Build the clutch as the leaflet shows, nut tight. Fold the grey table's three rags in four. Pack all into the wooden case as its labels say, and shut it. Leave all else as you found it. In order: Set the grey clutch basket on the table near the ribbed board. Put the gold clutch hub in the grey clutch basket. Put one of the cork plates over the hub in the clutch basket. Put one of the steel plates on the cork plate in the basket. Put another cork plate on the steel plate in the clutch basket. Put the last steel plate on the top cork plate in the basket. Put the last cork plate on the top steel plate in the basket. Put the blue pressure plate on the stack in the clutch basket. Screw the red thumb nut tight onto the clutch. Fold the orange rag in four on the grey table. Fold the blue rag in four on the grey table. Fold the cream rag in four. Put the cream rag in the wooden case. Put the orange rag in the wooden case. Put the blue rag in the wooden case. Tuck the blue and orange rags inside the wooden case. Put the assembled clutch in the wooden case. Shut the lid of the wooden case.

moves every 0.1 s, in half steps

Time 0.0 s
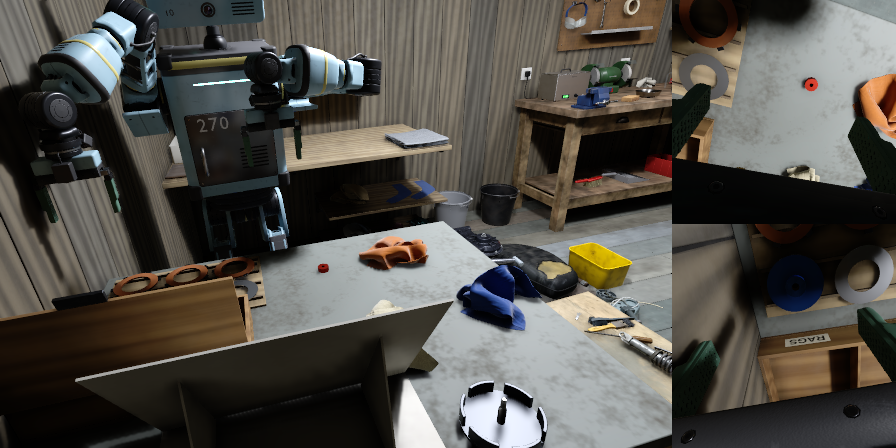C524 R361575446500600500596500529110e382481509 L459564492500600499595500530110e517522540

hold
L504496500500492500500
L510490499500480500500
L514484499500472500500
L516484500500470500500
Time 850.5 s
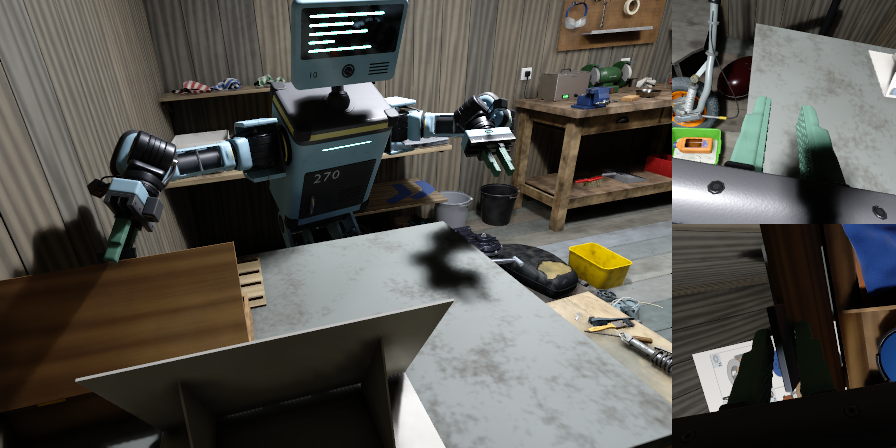C524 R402577394486564424484574565019e372566498 L593573469511547412401500487022e628569578

hold
hold
hold
R498502504498498499500
R498504508
R496506511499498497500
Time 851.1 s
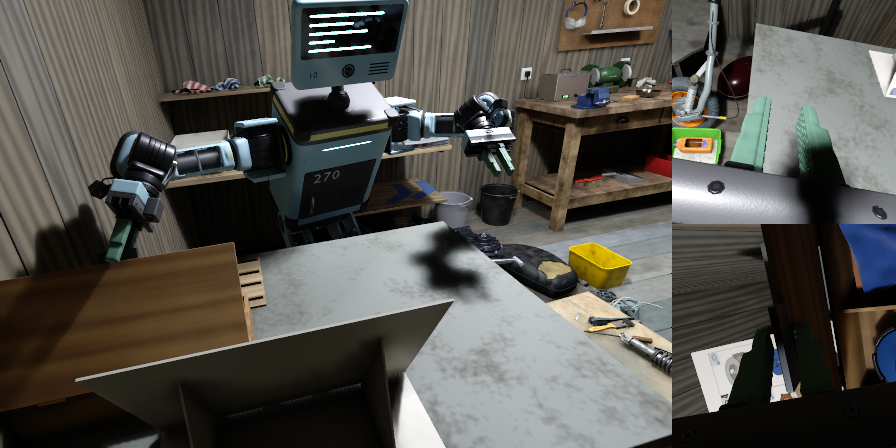C524 R401577395487563424484575564019e371566500 L593573469511547412401500487022e628569578

R497510514497498496500
R497512519
R497514519498498499500
R495514518499498497500
R496516520497496496500
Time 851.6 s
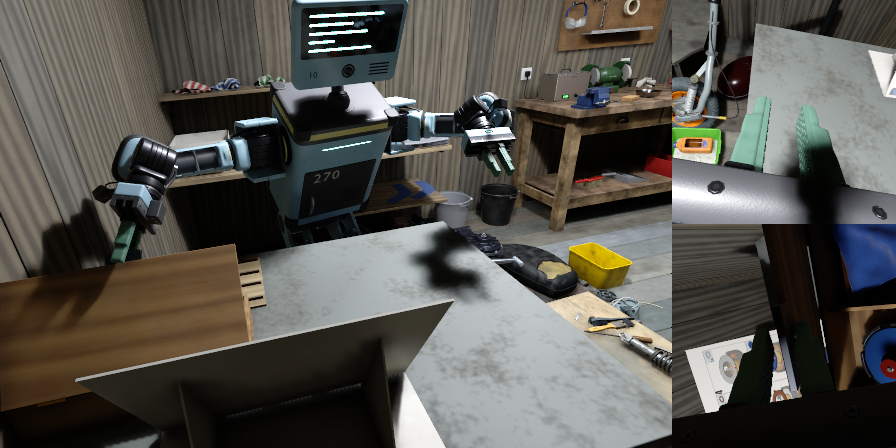C524 R400580399489562422484576563019e367568505 L593573469511547412401500487022e628569578

R496518520497496496500
R496520520497498496500
R495520518497498496500
R495520518499496497500
R495520518499496497500
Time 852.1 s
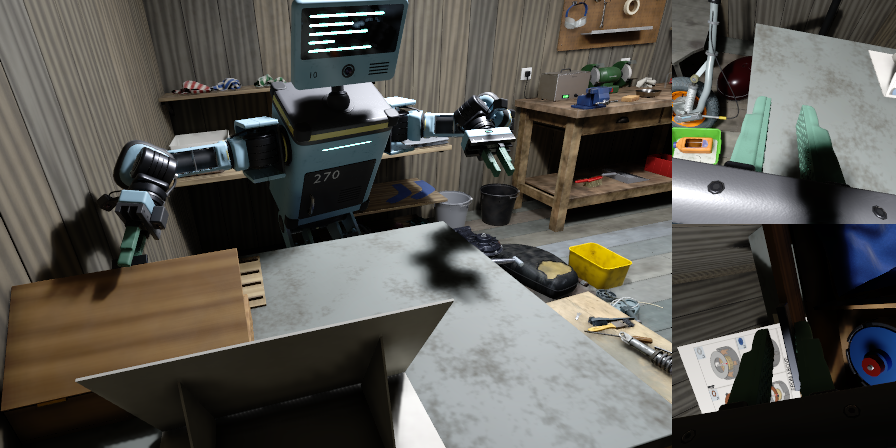C524 R399586405494561421485578561019e362568512 L593573469511547412401500487022e628569578

R497520519497498496500
R496522516497498496500
R496522516496496498500
R496524516
R498526517499498497500
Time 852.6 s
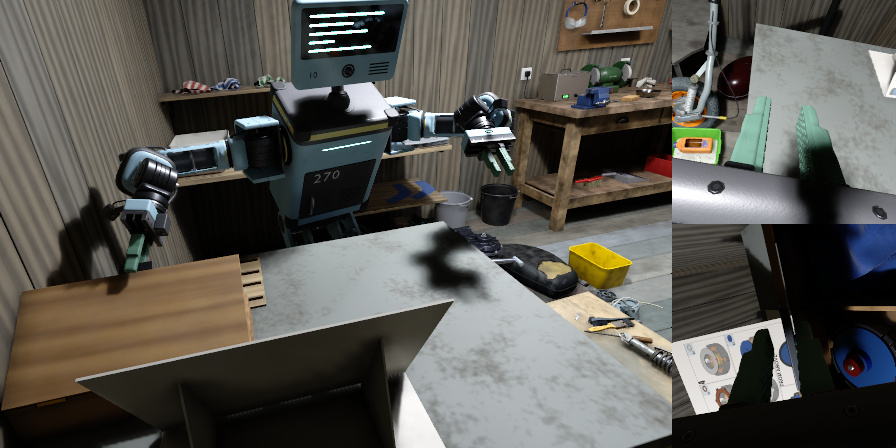C524 R398592410497559419485580559019e359569519 L593573469511547412401500487022e628569578

R497526514497496496500
R497526514497496496500
R497528514499498497500
R498526512499498497500
R498524512497496496500e492510519
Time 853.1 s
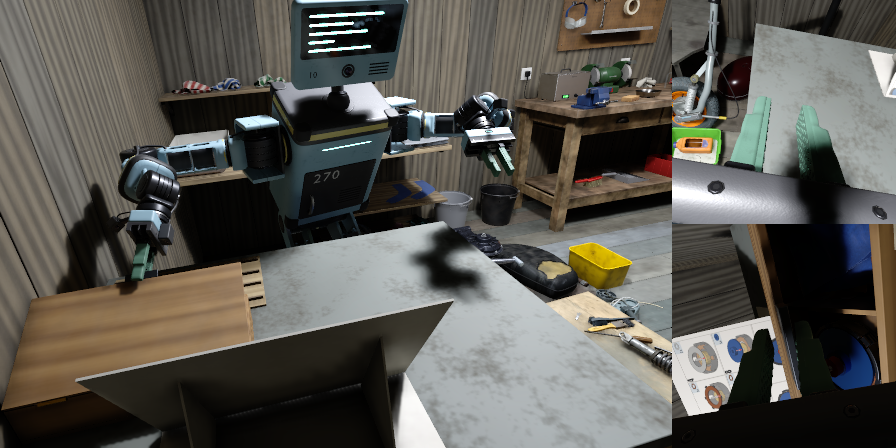C524 R397599414501558418486581557019e357569524 L593573469511547412401500487022e628569578

R498524512e495506518
R498522512498498499500e494504515
R499522511498498499500
R500520509497496496500
R497524510
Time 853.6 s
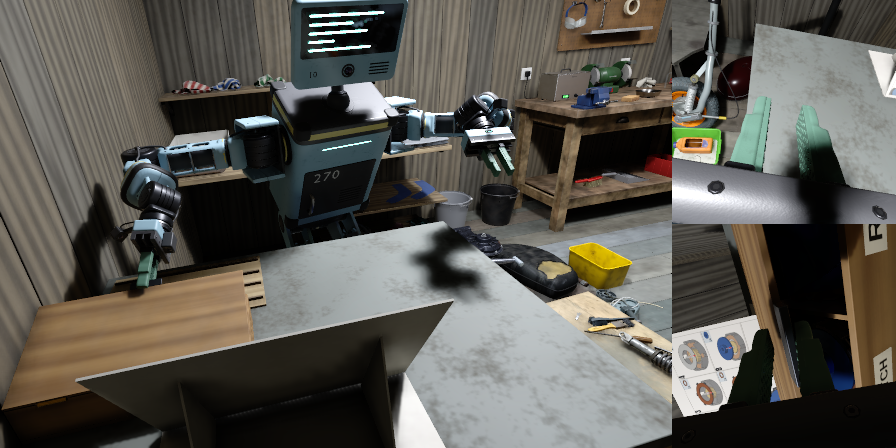C524 R397605417505556417486582555019e356570529 L593573469511547412401500487022e628569578

R498522508498498499500
R499520506498498499500
R499518506499498497500
R500516504499498497500
R500514504498498499500
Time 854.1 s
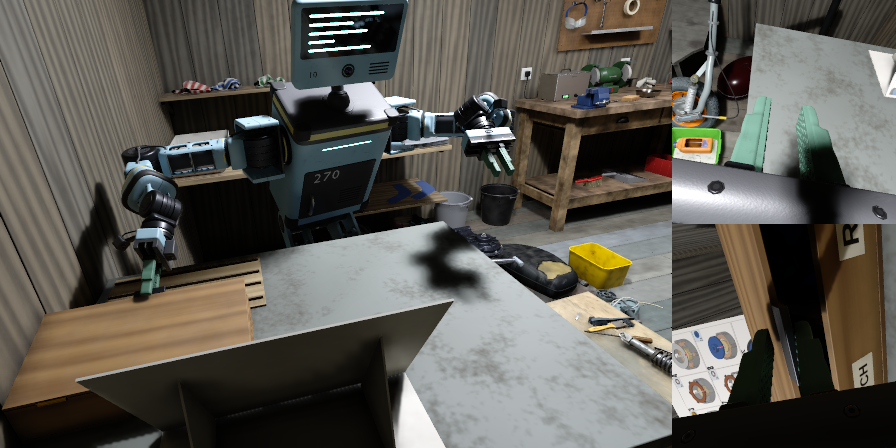C524 R396610418508555417487583554019e355570531 L593573469511547412401500487022e628569578

R500512504498498499500
hold
R500502500
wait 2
R500502500
R500506500
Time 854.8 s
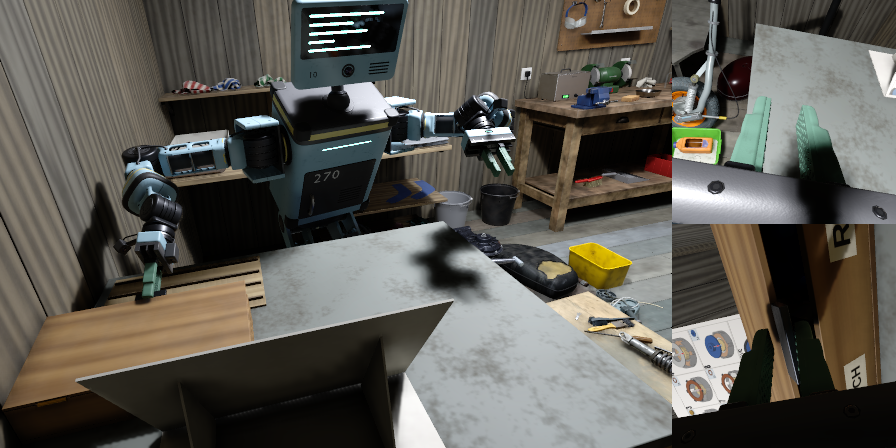C524 R396612419508554416487584553019e355570531 L593573469511547412401500487022e628569578

R499508502
R499506502
R499506502
R500508500
R500508500499498497500
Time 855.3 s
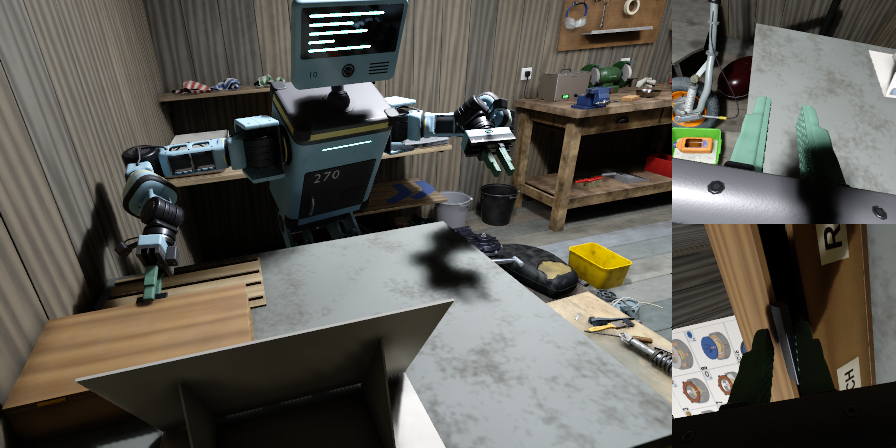C524 R396614419508554416487584553019e355571531 L593573469511547412401500487022e628569578

R500508500
R500508500
R500508500
R500506500
R500506500498498499500
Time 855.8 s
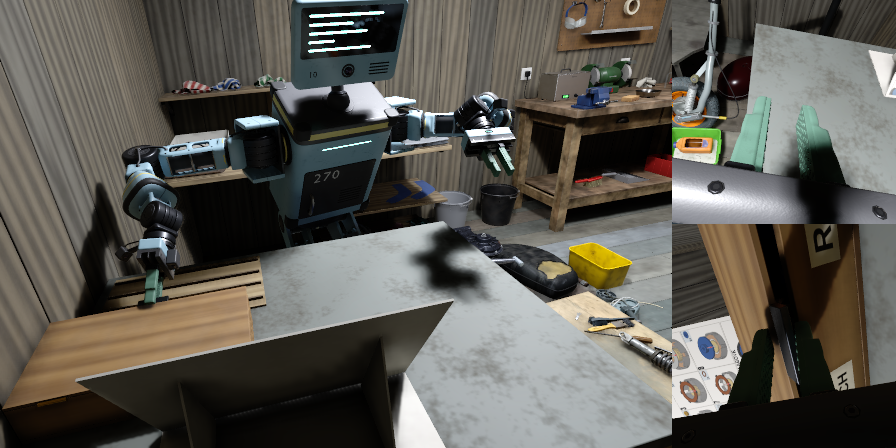C524 R396617419510554416487584553019e355571531 L593573469511547412401500487022e628569578

R500506500
R500506500
R500506500
hold
R500504500
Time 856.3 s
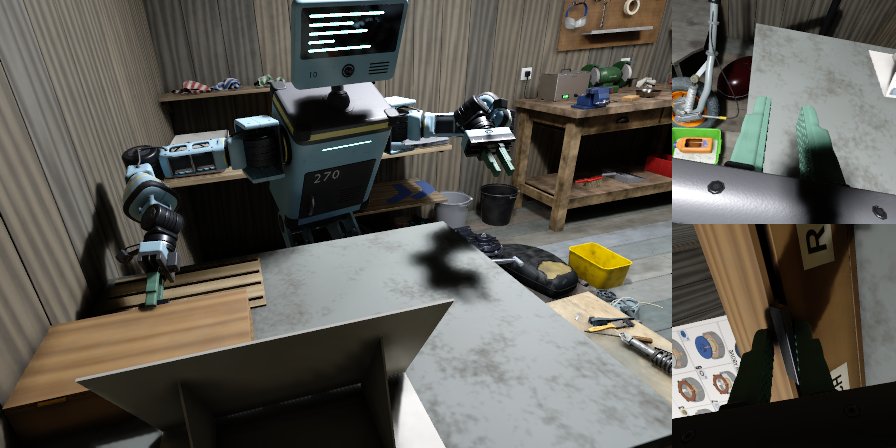C524 R396618419511553416487585552019e355571532 L593573469511547412401500487022e628569578

R501504498
R501506498
R500504500498498499500
R500504500
hold
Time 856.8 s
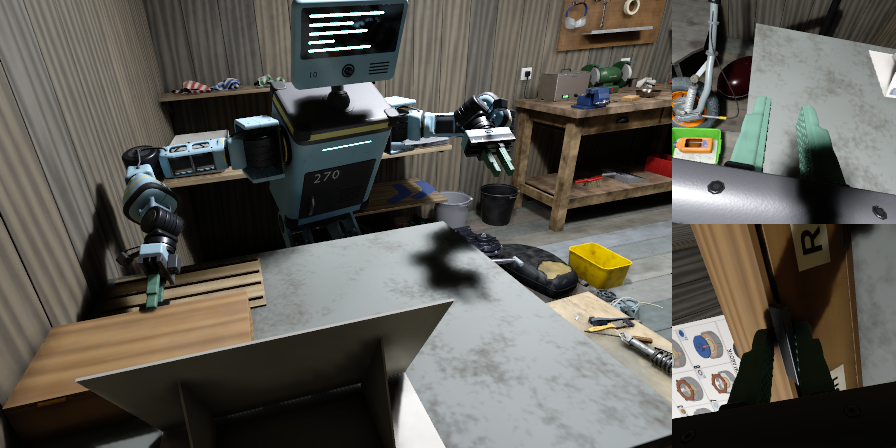C524 R396619419512553416487585551019e355571532 L593573469511547412401500487022e628569578

R500502500
hold
R500502500
R500502500
hold
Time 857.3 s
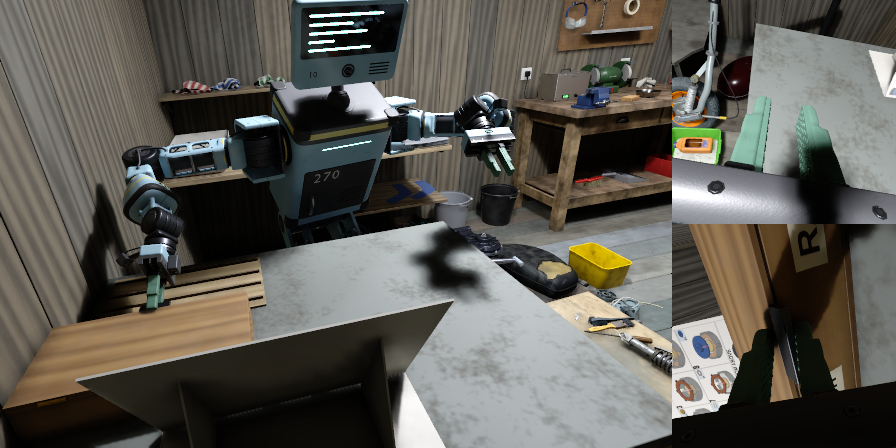C524 R396620419512553416487585551019e355571531 L593573469511547412401500487022e628569578

R500502500
hold
R500504500
hold
hold
R500506500
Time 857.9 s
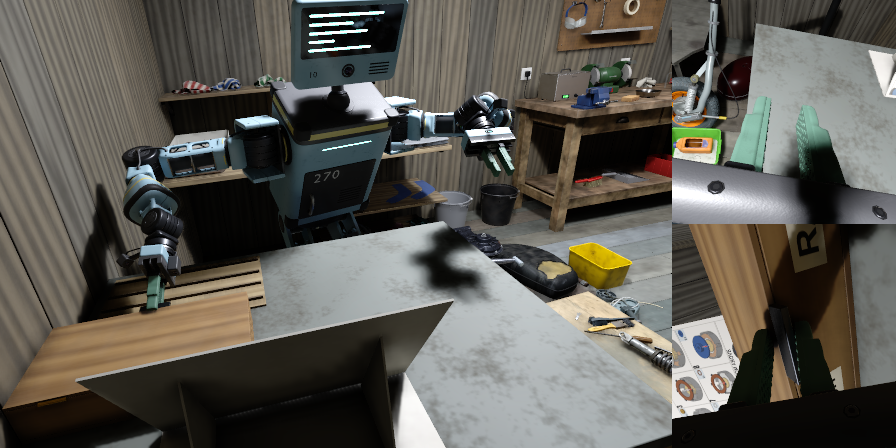C524 R396620419512552415487585551019e355572531 L593573469511547412401500487022e628569578

R500508500
R500500500500500500500
R500500500502500501500
hold
hold
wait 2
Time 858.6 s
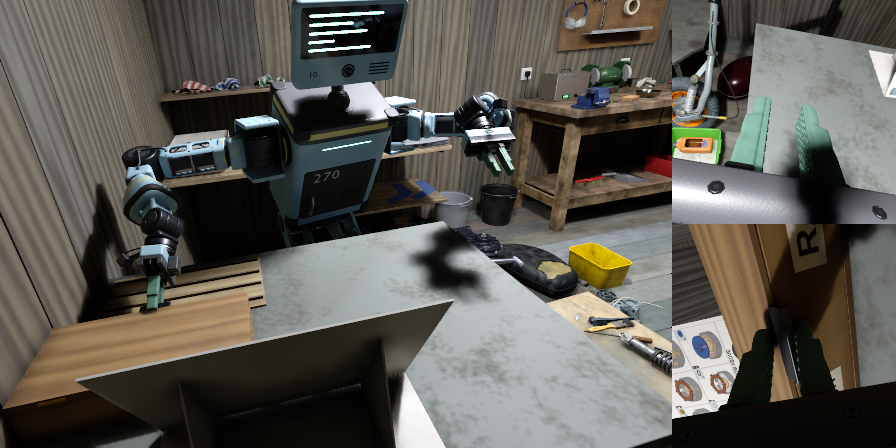C524 R396620419512552416487585551019e355571531 L593573469511547412401500487022e628569578

R500498504500500500511
R498496508
R498492512
R498492512502500501525
R498488520
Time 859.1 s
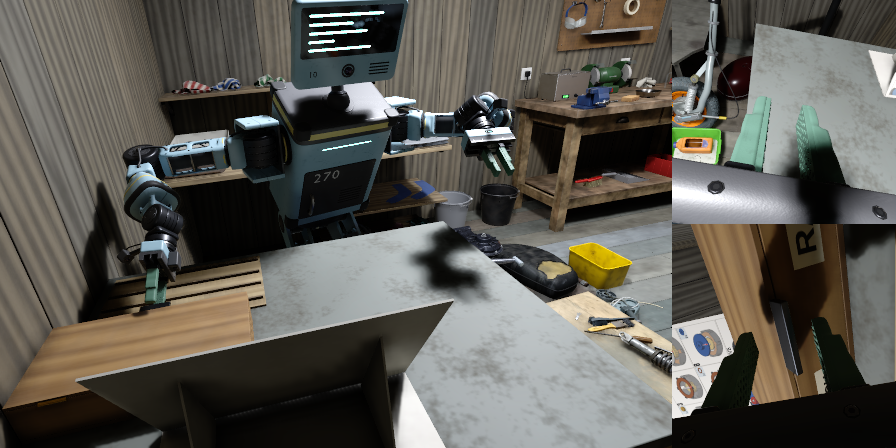C524 R396619422512553416487585551044e355571534 L593573469511547412401500487022e628569578

R496484528
R493480533
R493478533498500499528
R498474533
R502468530
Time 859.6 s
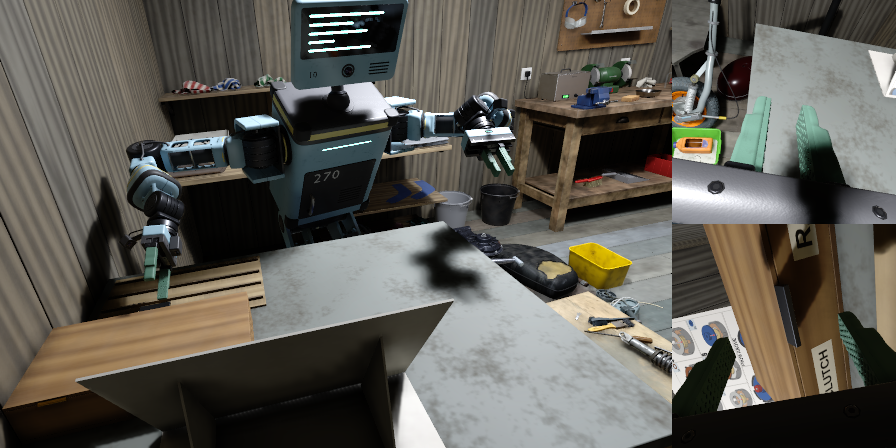C524 R395612431512552416487585551083e353569543 L593573469511547412401500487022e628569578

R502466530
R502464530502500501516
R507456529504502502500
R512446525506502501500
R514442524507502504500
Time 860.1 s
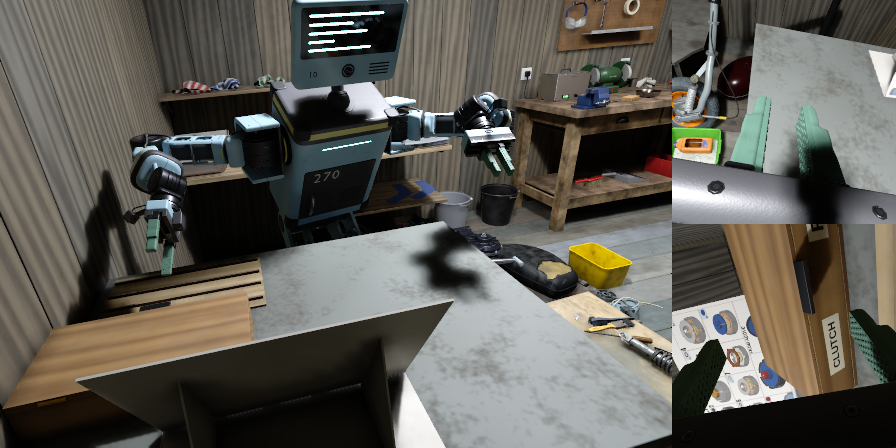C524 R396602438510555417487584553099e353565550 L593573469511547412401500487022e628569578

R514444524507504504500
R513450518507504504500
R509454512507502504500
R510456508507502504500
R511460506505502503500
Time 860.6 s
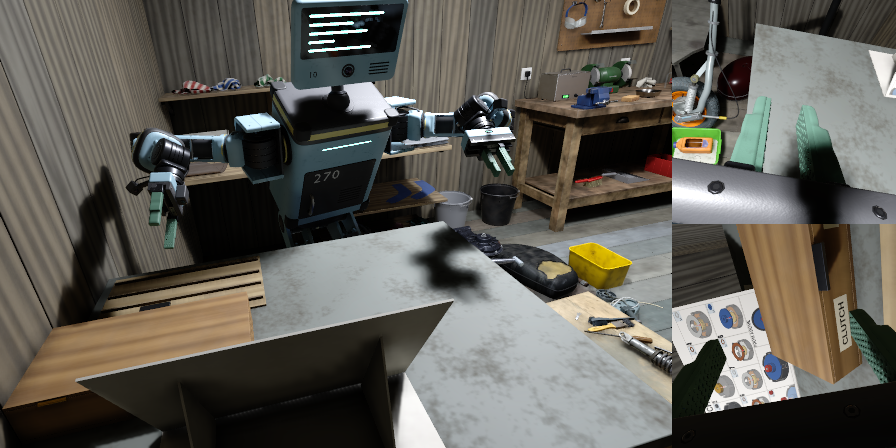C524 R399588442506560420485579559099e353562549 L593573469511547412401500487022e628569578

R507476504504502502500
hold
hold
hold
hold
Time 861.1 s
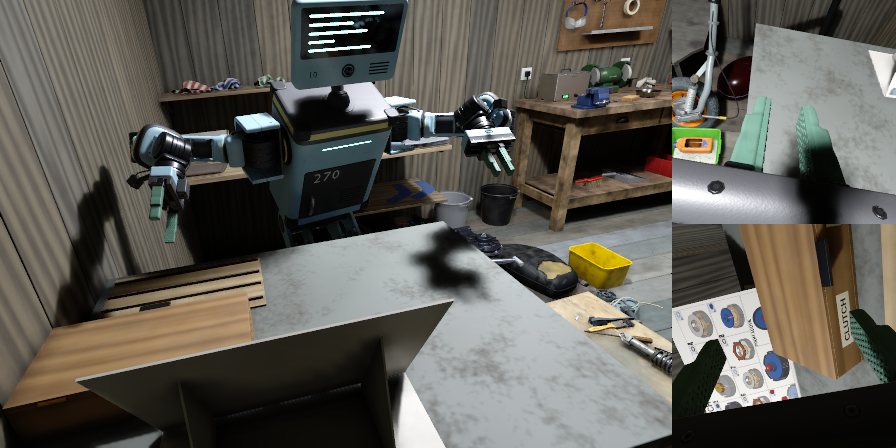C524 R400585443505562421485578560099e353562548 L593573469511547412401500487022e628569578

hold
hold
hold
hold
hold
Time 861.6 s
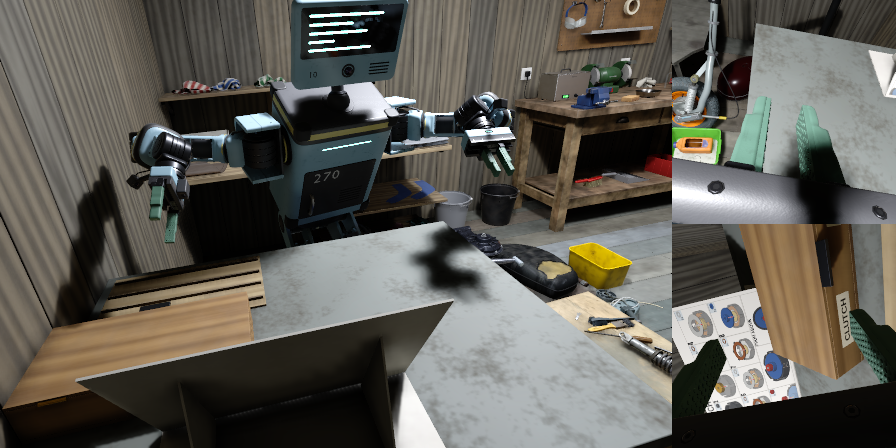C524 R400585443505562421485578560099e353562548 L593573469511547412401500487022e628569578

done
